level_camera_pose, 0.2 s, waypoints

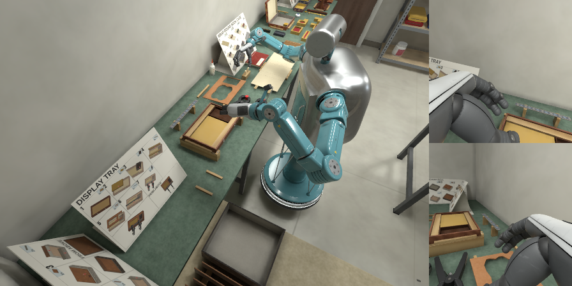R 185 830 1341, 3 74 -68, -93 -22 -28, 64, tips 15 4 125, 24 82 126, 6 84 125. L 77 679 754, -15 70 70, 99 5 15, 37, tips 15 -21 125, 24 -72 125, 6 -72 125. Base. Camera 1011, 0 76 65, 100 -1 0
R546707585503574432407478472064t500500500i500500500m500500500 L519670438485570570599505515037t500500500i500500500m500500500 B500500500

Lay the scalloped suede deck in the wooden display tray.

R542711586506581442411478460053t500510500i500497500m500496500 Lm501499499
